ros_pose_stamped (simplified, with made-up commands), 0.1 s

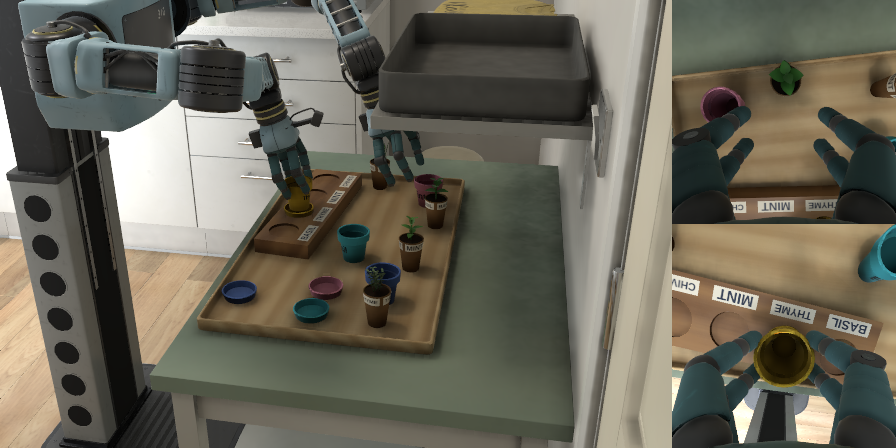R 376 13 95, 29 4 -96, 15 -99 0, 40, tips 19 -28 131, 19 28 131, -19 29 131, -19 -29 131. L 576 60 120, 36 -5 -93, -12 -99 1, 64, tips 19 40 131, 19 -40 131, -19 -40 131, -19 40 131. Base. Camera 767 -1352 712, -20 87 -45, 98 21 -2
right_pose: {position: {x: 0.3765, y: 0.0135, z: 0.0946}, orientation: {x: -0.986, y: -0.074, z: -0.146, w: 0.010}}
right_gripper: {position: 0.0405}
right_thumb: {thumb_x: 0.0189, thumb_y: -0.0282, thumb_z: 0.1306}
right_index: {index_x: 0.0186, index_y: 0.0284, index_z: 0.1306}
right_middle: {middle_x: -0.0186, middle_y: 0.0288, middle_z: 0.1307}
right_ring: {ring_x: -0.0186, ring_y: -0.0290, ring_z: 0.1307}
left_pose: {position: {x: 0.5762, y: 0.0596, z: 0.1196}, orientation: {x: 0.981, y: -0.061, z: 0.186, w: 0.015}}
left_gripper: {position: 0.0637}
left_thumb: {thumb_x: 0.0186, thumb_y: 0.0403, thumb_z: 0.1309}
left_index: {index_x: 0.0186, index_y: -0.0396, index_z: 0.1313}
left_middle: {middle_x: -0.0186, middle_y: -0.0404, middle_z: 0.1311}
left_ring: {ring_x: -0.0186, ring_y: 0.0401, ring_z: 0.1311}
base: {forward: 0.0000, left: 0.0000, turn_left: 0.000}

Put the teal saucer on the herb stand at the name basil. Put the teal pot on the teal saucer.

right_pose: {position: {x: 0.3766, y: 0.0137, z: 0.0830}, orientation: {x: -0.986, y: -0.074, z: -0.146, w: 0.009}}
right_gripper: {position: 0.0256}
right_thumb: {thumb_x: 0.0186, thumb_y: -0.0212, thumb_z: 0.1290}
right_index: {index_x: 0.0206, index_y: 0.0165, index_z: 0.1285}
right_middle: {middle_x: -0.0166, middle_y: 0.0158, middle_z: 0.1277}
right_ring: {ring_x: -0.0166, ring_y: -0.0160, ring_z: 0.1277}
left_pose: {position: {x: 0.5761, y: 0.0597, z: 0.1196}, orientation: {x: 0.981, y: -0.061, z: 0.185, w: 0.015}}
left_thumb: {thumb_x: 0.0186, thumb_y: 0.0405, thumb_z: 0.1309}
left_index: {index_x: 0.0186, index_y: -0.0401, index_z: 0.1309}
left_middle: {middle_x: -0.0186, middle_y: -0.0406, middle_z: 0.1311}
left_ring: {ring_x: -0.0186, ring_y: 0.0403, ring_z: 0.1310}
base: {forward: -0.0001, left: -0.0002, turn_left: 0.000}
